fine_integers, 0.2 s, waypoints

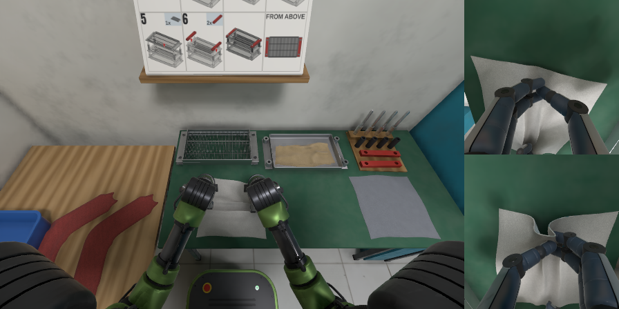R 405 -86 827, -1 0 -100, -100 0 1, 0, tips 0 13 137, 12 22 145, -12 18 144. L 404 89 832, -1 0 -100, 100 -1 -1, 0, tips 0 0 143, 12 -3 145, -12 -2 145. Base. Head 0 55. Camera 104 0 1573, 57 0 -82, 0 -100 0
40511,-8608,82702,22151,-22159,-90,0,0,1328,13715,1152,2193,14526,-1151,1753,14364,40425,8901,83192,-22217,-22073,127,0,0,-16,14260,1152,-335,14504,-1151,-182,14548,0,0,0,-13,9586

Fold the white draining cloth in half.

40502,-8614,82873,22150,-22155,-91,0,0,1963,13322,1151,931,14121,-1151,1123,14144,40482,8878,83506,-22220,-22078,118,17,0,-1016,13760,1152,565,14104,-1152,918,14048,-7,14,2,-11,9581
